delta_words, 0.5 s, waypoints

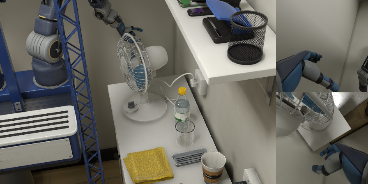R -47 972 1696, 96 23 16, -21 97 -13, 21, tips 12 16 104, 12 63 105, 5 37 62, -9 33 56. L -669 803 1725, 99 15 -3, -9 40 -91, 81, tips 13 10 103, 18 -89 104, 3 -89 105, -11 -90 102. Camera 1255, -3 61 79, 100 6 0

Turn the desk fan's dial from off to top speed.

R left 65 down 76 near 26 tipnear 23 ccw 10 tipright 6 open 1t501498500i500501500m500500500r500500500 L right 0
